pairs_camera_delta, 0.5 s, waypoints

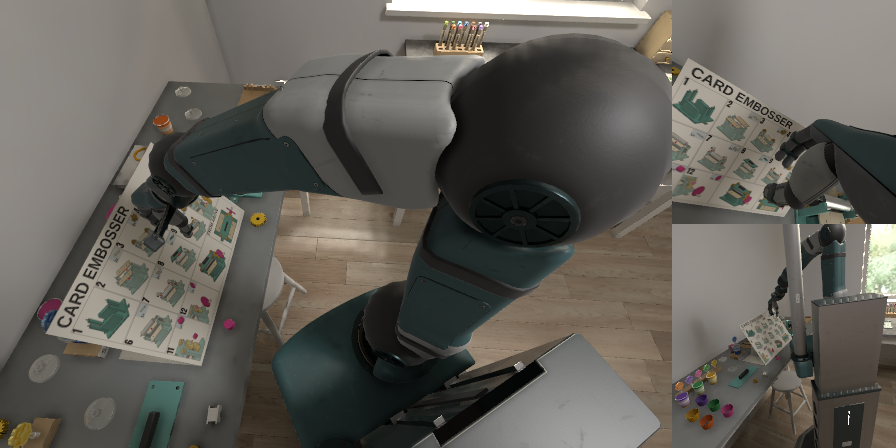R -292 4 569, -2 52 85, -89 -39 23, 33, tips 15 22 125, 24 70 125, 7 71 126. Base. Head -28 58. Camera 1618, 0 -53 -85

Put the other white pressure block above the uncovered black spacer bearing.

position x=+0 y=+0 z=+0 rotation rx=-0.1 ry=-0.1 rz=+0.0 grip=-1 thumb thumb_x=+0 thumb_y=+0 thumb_z=+0 middle middle_x=+0 middle_y=+1 middle_z=+0 | base forward=+14 left=+2 turn_left=+14.6
